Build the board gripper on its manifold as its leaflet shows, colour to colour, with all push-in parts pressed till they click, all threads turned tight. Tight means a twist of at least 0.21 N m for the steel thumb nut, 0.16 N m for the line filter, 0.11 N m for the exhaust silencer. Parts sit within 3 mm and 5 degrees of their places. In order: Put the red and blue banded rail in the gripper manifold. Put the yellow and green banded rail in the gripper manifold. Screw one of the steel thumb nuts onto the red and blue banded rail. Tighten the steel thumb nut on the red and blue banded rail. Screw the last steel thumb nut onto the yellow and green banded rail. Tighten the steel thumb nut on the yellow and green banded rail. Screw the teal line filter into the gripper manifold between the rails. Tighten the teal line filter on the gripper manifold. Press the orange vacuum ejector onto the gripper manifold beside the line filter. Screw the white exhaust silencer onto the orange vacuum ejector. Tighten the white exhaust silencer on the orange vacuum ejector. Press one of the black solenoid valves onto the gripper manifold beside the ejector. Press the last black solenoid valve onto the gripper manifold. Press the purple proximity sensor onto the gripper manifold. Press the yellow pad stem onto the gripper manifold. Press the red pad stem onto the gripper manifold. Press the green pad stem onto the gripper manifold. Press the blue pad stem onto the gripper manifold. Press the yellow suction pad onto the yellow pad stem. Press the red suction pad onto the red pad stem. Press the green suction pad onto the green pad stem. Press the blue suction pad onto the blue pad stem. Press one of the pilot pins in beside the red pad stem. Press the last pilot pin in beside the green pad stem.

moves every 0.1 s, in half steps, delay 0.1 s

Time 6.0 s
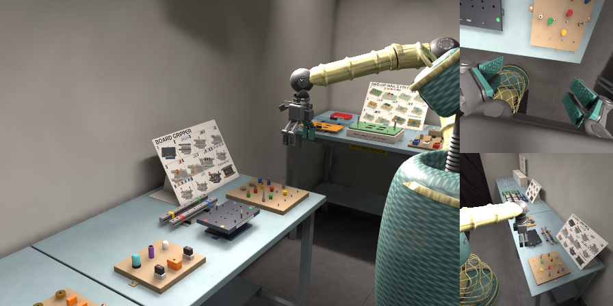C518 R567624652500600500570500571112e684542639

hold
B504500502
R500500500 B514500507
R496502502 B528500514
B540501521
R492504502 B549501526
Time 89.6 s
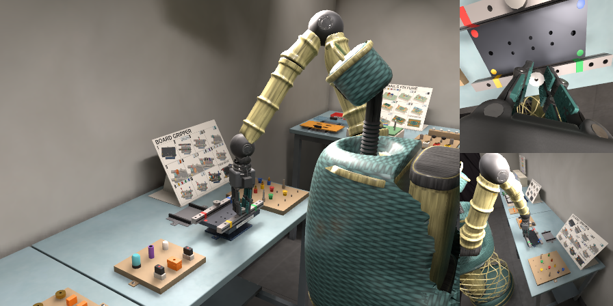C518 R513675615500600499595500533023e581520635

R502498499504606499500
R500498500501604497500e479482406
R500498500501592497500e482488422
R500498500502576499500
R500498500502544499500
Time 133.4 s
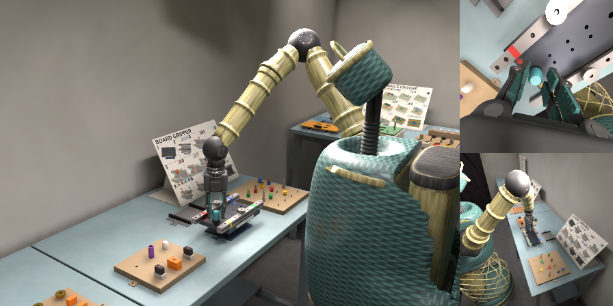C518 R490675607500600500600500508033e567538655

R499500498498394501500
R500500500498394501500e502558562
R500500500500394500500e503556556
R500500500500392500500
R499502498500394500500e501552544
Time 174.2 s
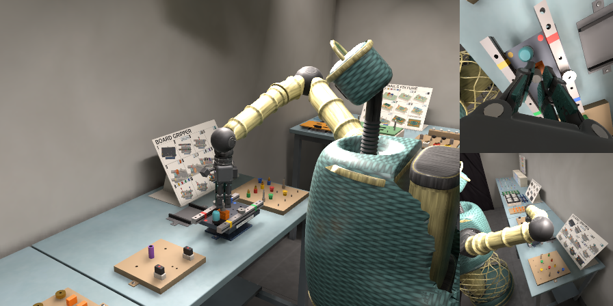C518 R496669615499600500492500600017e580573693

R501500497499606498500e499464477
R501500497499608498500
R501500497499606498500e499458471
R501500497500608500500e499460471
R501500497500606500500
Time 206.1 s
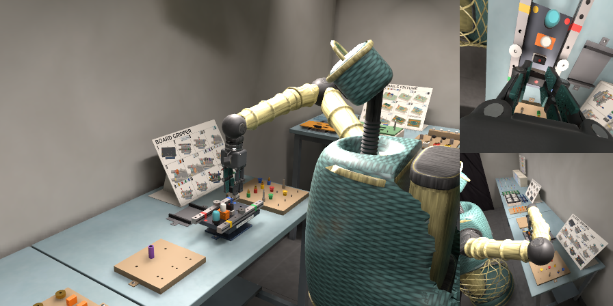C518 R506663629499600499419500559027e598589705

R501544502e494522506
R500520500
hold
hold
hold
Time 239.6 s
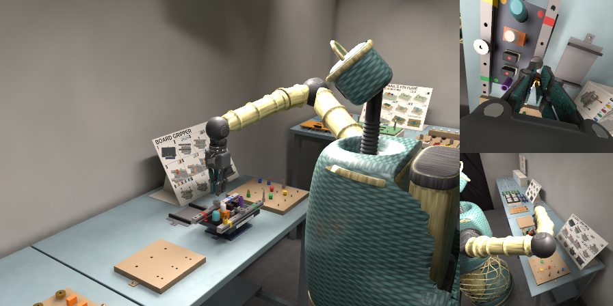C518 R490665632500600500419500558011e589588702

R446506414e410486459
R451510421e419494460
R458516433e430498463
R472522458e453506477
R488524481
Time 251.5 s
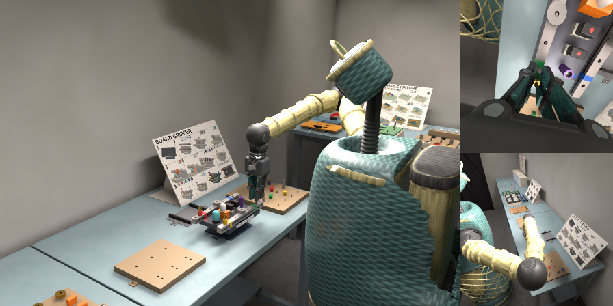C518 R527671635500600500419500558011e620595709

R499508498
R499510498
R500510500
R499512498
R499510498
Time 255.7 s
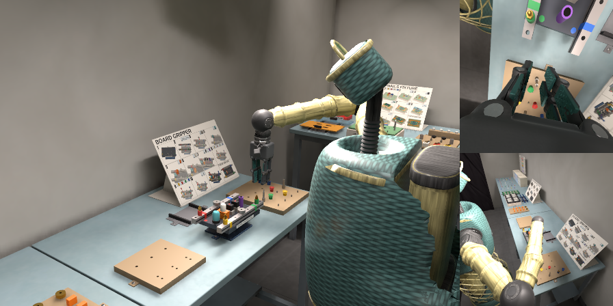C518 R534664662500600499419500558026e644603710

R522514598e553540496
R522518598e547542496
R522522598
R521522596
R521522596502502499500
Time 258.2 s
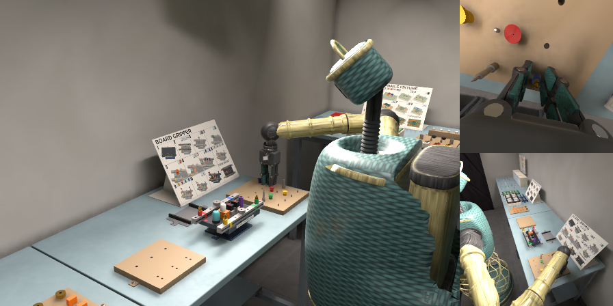C518 R547691718500600500419500559026e666621707

hold
R499498498
hold
hold
R499482498
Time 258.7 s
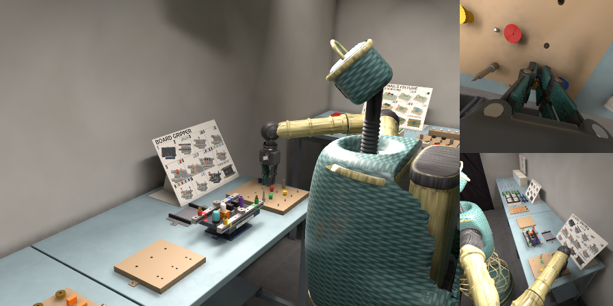C518 R547691718500600500419500559011e666621707

R497466497e500502500
R491456484
R480456469
R467454447
R455458430
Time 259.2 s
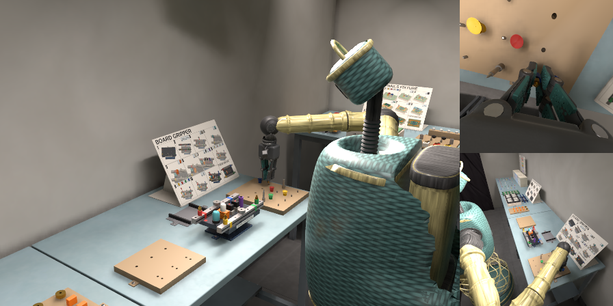C518 R544683715500600500419500559011e665620707

R450464419
R449466415
R449470417e442468509
R447474418e438470509
R447480416e433466506
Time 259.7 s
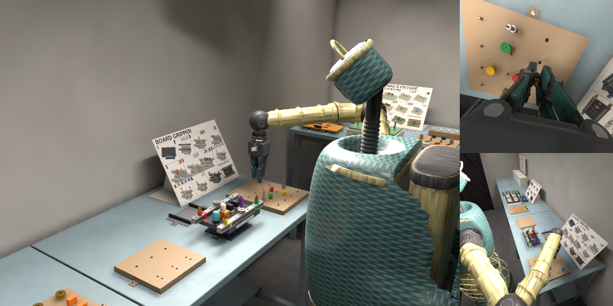C518 R531673694500600501419500559011e651610710

R446480414e428464503
R448482413e427464502
R448484413e420464498
R446488414e417464494
R447492416e415464491
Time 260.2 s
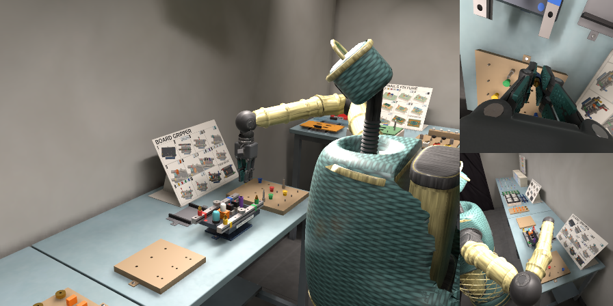C518 R517668670500600500419500559011e630600711

R451500421e422474491
R458508431e431484492
R474518458
R488522483
R499516496
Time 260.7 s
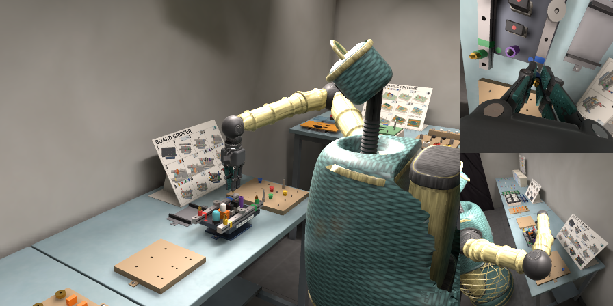C518 R505669652500600500419500559011e610593708

hold
hold
hold
hold
R500502500
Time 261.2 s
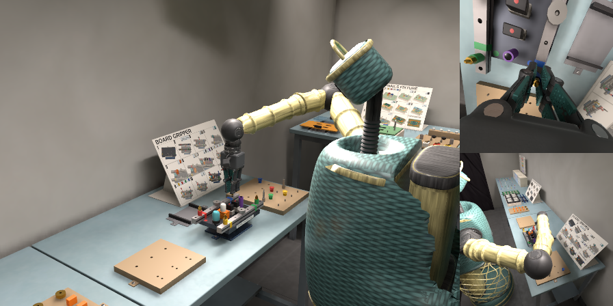C518 R505671651500600500419500559011e609594708

R500506500
R499510498
R499510498
R500508500
R499510498
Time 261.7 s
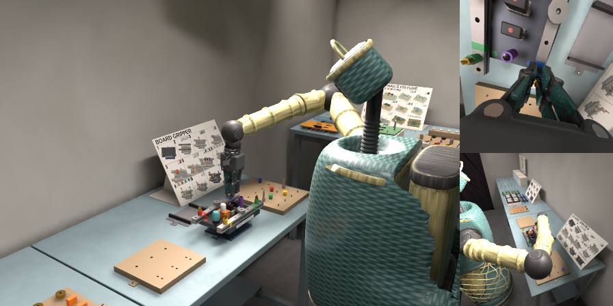C518 R505672651500600500419500559011e609594709

R499510498
R499510498
R499510498
R499510498
R499510498
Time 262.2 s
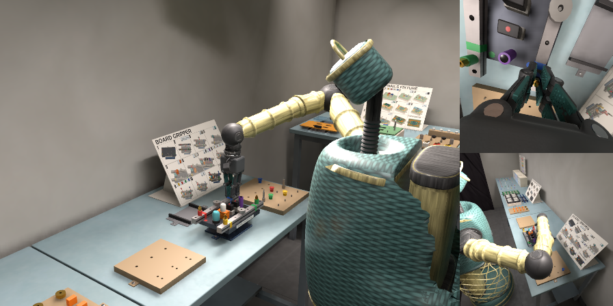C518 R505675651500600500419500559011e608595709

R499514498
R499518498
R499522498
R501526497
R497500499
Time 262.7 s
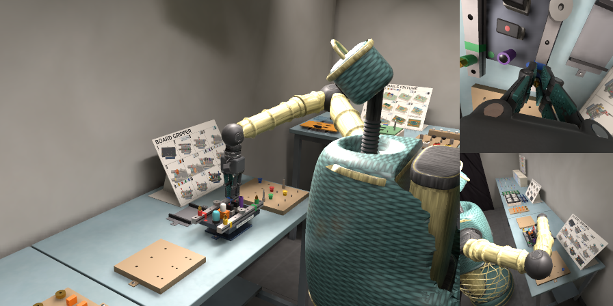C518 R505675651500600500419500559011e608595709

R499500498
hold
hold
hold
hold
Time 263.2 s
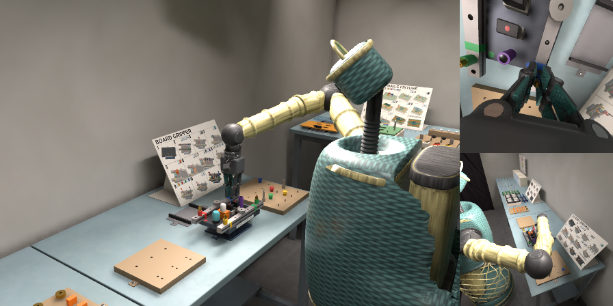C518 R505675651500600500419500559011e608595709

R499498498
R499496498
hold
hold
hold
R499498498500500500515
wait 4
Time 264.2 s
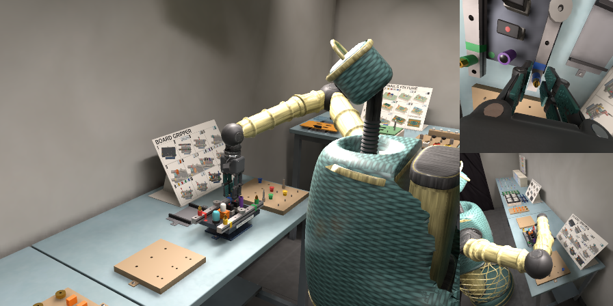C518 R505675651500600500419500559026e608594709

hold
hold
R499484498
R502466499
R502454499e512488498
R508456504
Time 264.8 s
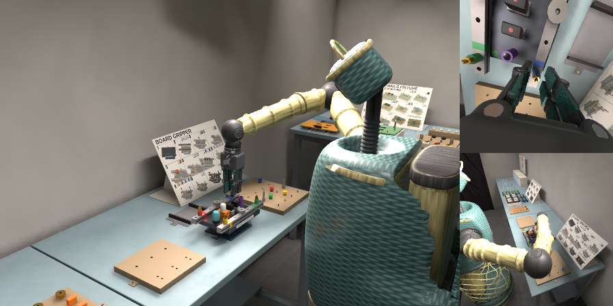C518 R505670651500600500419500559026e609593708

R529466520
R555478537
R576494550e600530513
R584508556e610546512
R589518558e613554507
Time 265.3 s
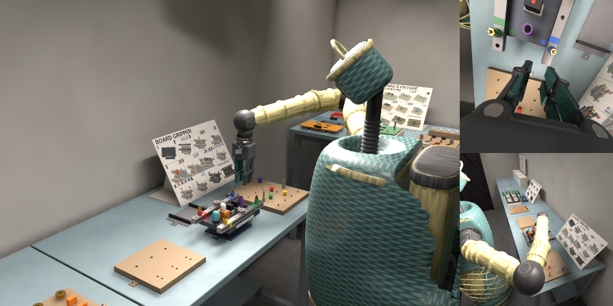C518 R518664660499600500419500559026e625595709

R589522558
R587526559
R585530558500498500504
R585534558
R584538556
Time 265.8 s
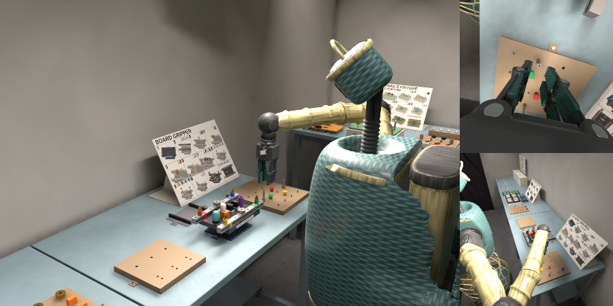C518 R542671676499600499419499559030e656610709

R579542551
R570542545
R552540532
R529534518
R509520508
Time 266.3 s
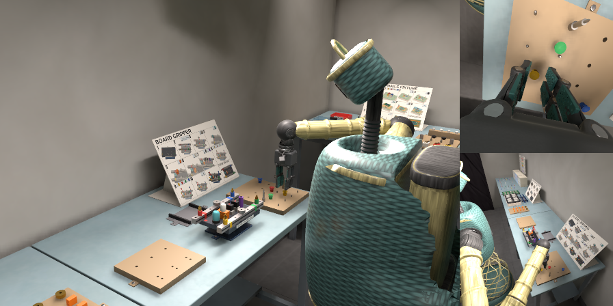C518 R560682688499600499419500559030e680627701

hold
hold
hold
R500510500
R502520499
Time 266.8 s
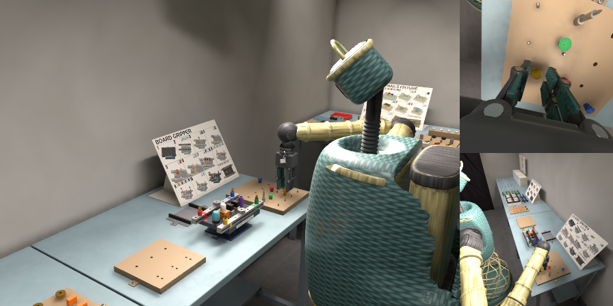C518 R561684689499600499419500559030e681628701

R501522497
R499518498
R499512498
hold
hold
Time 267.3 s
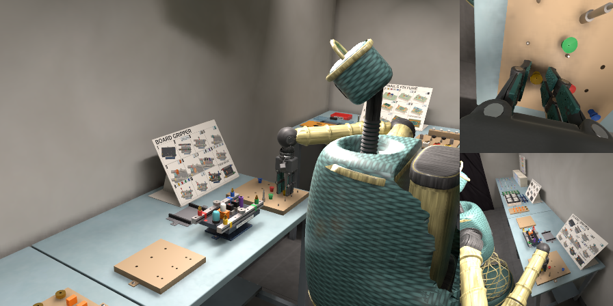C518 R561689689499600499419500559030e681629701

R500498500502500499470
hold
hold
hold
R499500498
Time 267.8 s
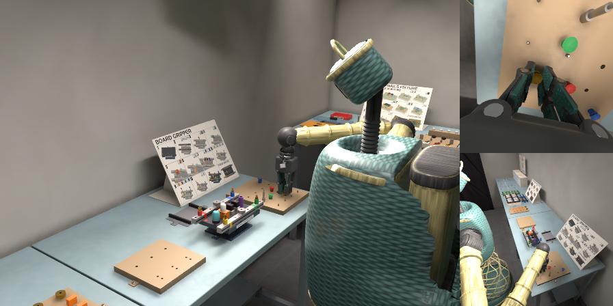C518 R561689689500600500419500559017e681629701

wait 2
R496480495
R491460486
R477444465
R462438445
R453442429e434450524
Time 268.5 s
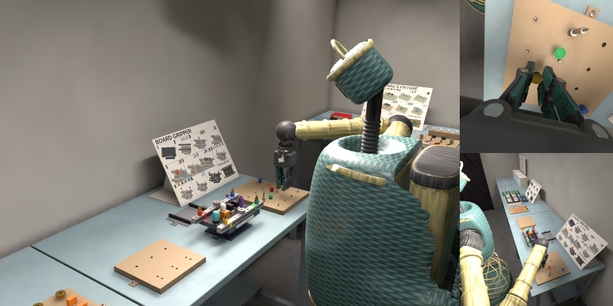C518 R558680684499600501419499559017e678626702

R448450420497500499500
R445458417
R442462415
R442466413
R441468411e400436508
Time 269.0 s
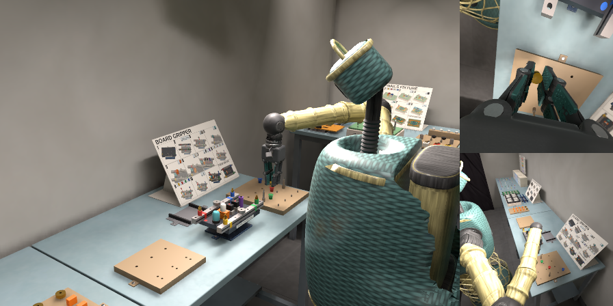C518 R543667662500600500419500559017e657609708

R443472411e398440502
R441476411e394440497
R441478411e390440490
R441480411e388444482
R441484409e389448478
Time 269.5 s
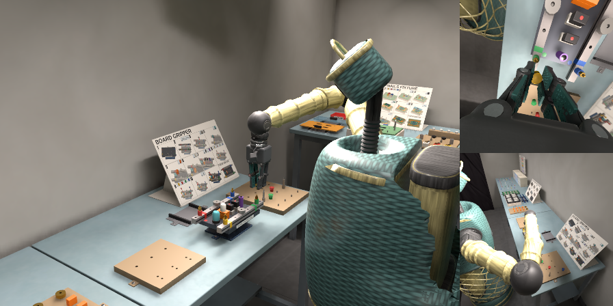C518 R527660638501600501419500559017e627591708

R438486408e387450472
R438488408e387454466
R438488408e390460463
R441494409e390466456
R439500412e393470451
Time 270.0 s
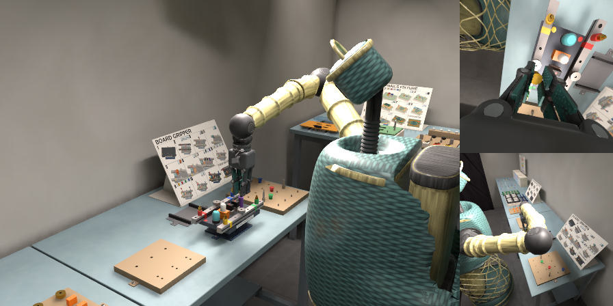C518 R511657613501600500419500558017e595577700

R442510415e397480450
R449518424e409490455
R465526448e434500470
R484528476e465510488
R496520495
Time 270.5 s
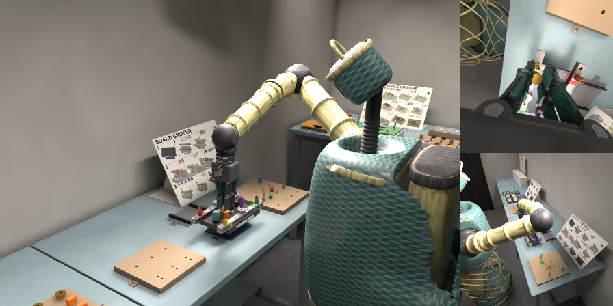C518 R499661594501600500419500558017e569572687

hold
hold
hold
R499502498504500505500
R499502498506500513500
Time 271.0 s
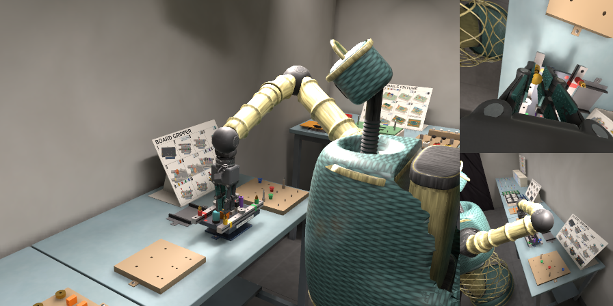C518 R498663594500600500419500559017e568573687

R499502498509500514500
R500502500508500512500
R499502498504500507500
R499500498501500504500
hold
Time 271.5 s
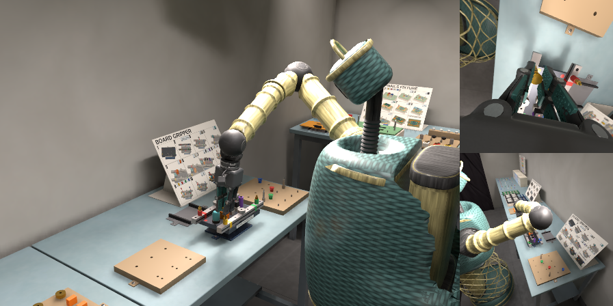C518 R498664594490599506420488558017e569569685

hold
hold
hold
R501500502
hold
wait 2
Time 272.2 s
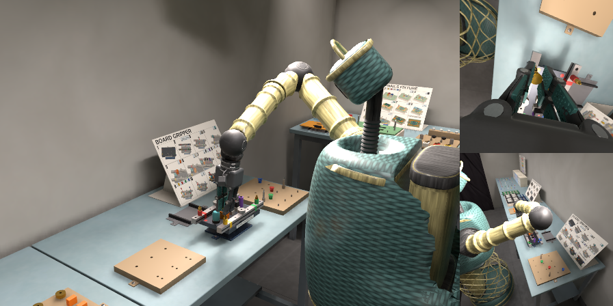C518 R498664594489599506420488558017e569569686

hold
R500504500
R502506499
R501508497
R499510498
R500512500
R500512500e495512506
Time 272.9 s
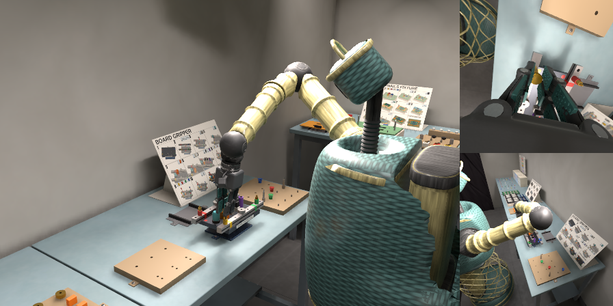C518 R498665594489599506420488558017e568570685

R500512500
R500512500
R500518500
R500522500
R502526499
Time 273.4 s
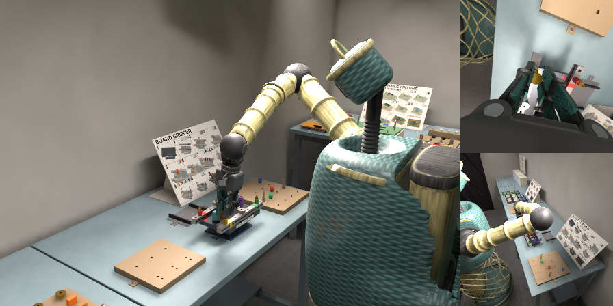C518 R498667594489599506420487558017e568571686

R498500501500500500500
R500500500499500498500
hold
hold
hold
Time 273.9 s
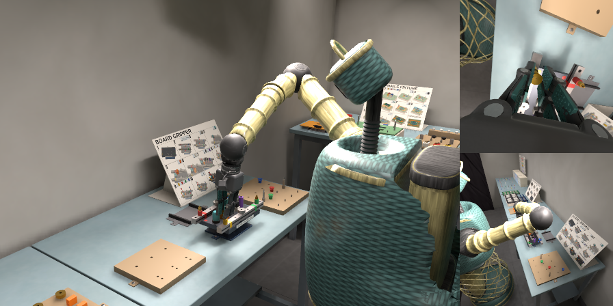C518 R498667594489599506420487558017e568570685

hold
R500498500499500498500
R500496500
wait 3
R502498499499500498513
hold
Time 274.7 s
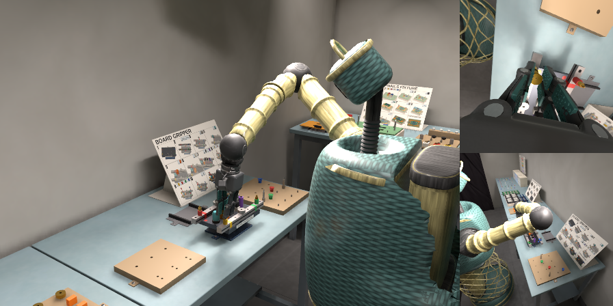C518 R498667594489599506420488558017e568570685

R500500500
hold
R499502498
hold
hold
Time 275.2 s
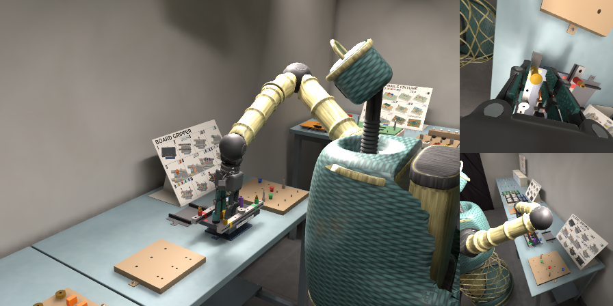C518 R498667594490599506420488558030e568570685

hold
R500490500499500498500
R500480500499500496500
R501472497493500490500e507508508
R501472497488500483500e504516513
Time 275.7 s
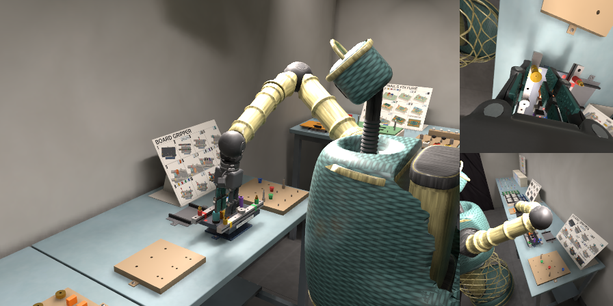C518 R499664594492600505419491558030e568570685

R500482500491500486500e500510506
Re498504501
hold
hold
R503488510
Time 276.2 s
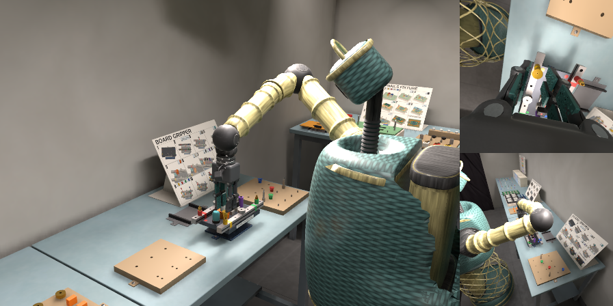C518 R499661594500600500419500559030e569572687

R508478520
R522480545e553504528
R534490571e576518543
R542500590e593528551
R543506593e597534550
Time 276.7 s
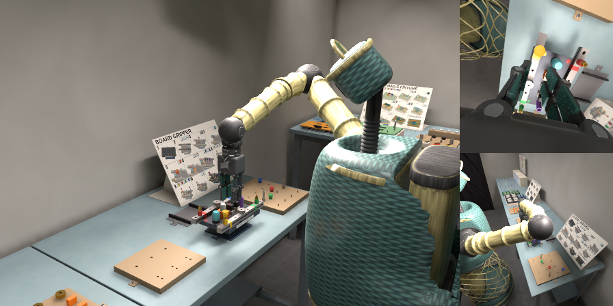C518 R504658606500600499419500559030e580573693

R543510593502500499500e597536543
R543514593e598540539
R544516595e599544534
R543518593e597544529
R543520593e598546524
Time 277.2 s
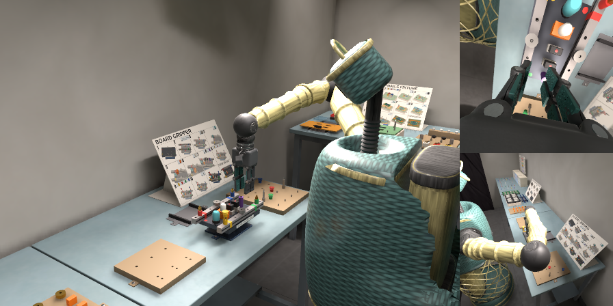C518 R517661632499600499419500559030e608584705

R543520593e598548520
R543522591e593550515
R542524594e589552510
R542526594e585550505
R543524593e586550501
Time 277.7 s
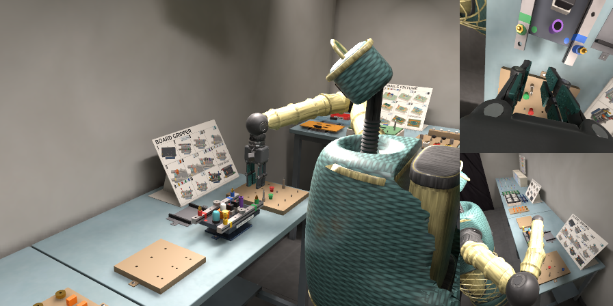C518 R529667658500600499419500559030e635598710

R543526591e579548497
R541528592e574548494
R541530592
R540532590
R539534586
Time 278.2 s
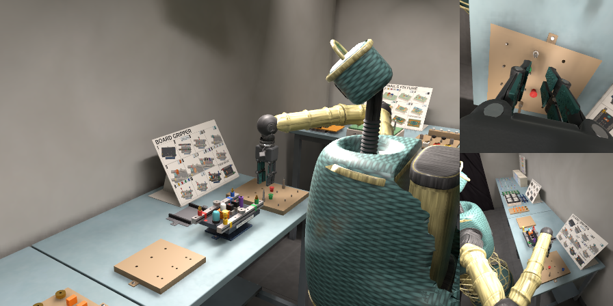C518 R541675683500600499419500559030e657612708

R535536579
R524532557
R514526533
R504514513
hold
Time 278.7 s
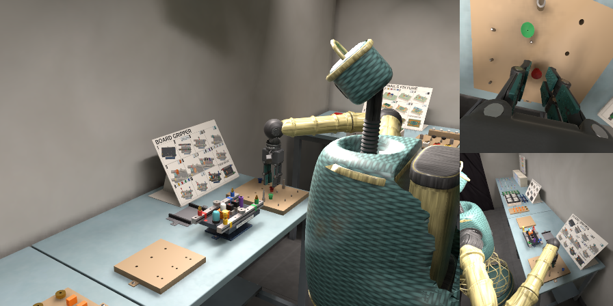C518 R548683699500600499419500559030e668620706

hold
R500498500
hold
hold
R499498498
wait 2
